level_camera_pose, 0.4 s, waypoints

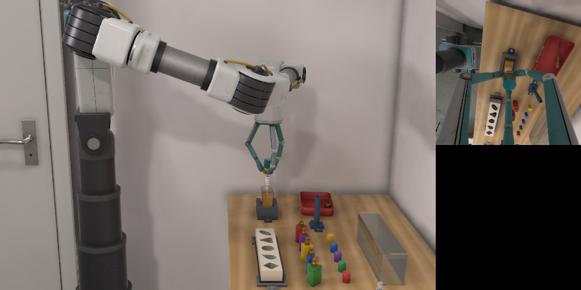R 150 534 1703, 0 100 0, 95 0 -31, 25, tips 0 -17 198, 17 10 199, -17 10 198. Base. Camera 684, 0 26 97, 100 0 0
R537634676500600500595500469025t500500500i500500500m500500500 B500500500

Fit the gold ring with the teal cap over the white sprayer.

R537636676500600500595500469011t500514496i480488492m521488492
